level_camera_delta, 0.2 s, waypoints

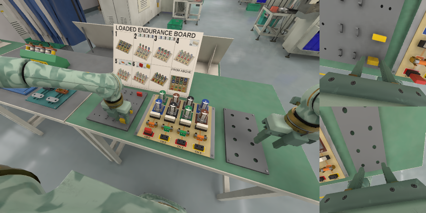R 373 392 170, 0 100 0, 95 0 -30, 49. L -177 466 313, -1 100 0, 95 0 -30, 43. Base. Head 17 50. Camera 495, 0 76 65, 100 0 0

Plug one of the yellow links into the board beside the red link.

R500500500 L500508500501499500460 B500499500
